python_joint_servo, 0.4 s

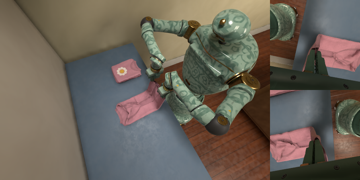R joints 110 29 -97 113 125 -101 21, 443 -83 183, 6 0 -100, -100 -6 -6, 2. L joints 109 25 -96 113 126 -103 33, 432 66 182, 5 1 -100, 100 7 5, 4. Torso joints 271. Base. Camera 734 328 971, -16 -43 -89, -92 38 -2
right.servo_j([1.926, 0.499, -1.696, 1.969, 2.186, -1.764, 0.372])
right.gripper.move(0.002)
left.servo_j([1.908, 0.441, -1.676, 1.970, 2.195, -1.798, 0.583])
left.gripper.move(0.004)
torso.move(0.271)
base.move(0.000, 0.000, 0.000)

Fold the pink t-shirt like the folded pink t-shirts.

right.servo_j([1.925, 0.500, -1.696, 1.968, 2.185, -1.763, 0.370])
right.gripper.move(0.000)
left.servo_j([1.907, 0.440, -1.676, 1.967, 2.194, -1.798, 0.581])
left.gripper.move(0.006)
base.move(0.018, 0.001, 0.000)
